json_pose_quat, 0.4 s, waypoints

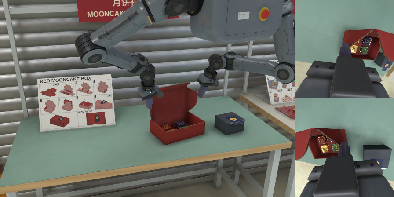R 351 -140 190, 30 18 -94, -1 -98 -19, 0. L 350 180 190, 30 -18 -94, 1 -98 19, 0. Base. Camera -854 798 775, 83 -42 -37, -46 -89 -1
{"right": {"position": [0.351, -0.140, 0.190], "rotation": [0.095, -0.983, 0.021, -0.153], "gripper": 0.000}, "left": {"position": [0.350, 0.180, 0.190], "rotation": [0.095, 0.984, 0.021, 0.150], "gripper": 0.000}, "base": [0.000, 0.000, 0.000]}

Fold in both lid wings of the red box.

{"right": {"position": [0.345, -0.128, 0.188], "rotation": [0.103, -0.983, 0.018, -0.152], "gripper": 0.001}, "left": {"position": [0.344, 0.168, 0.189], "rotation": [0.103, 0.983, 0.015, 0.152]}}
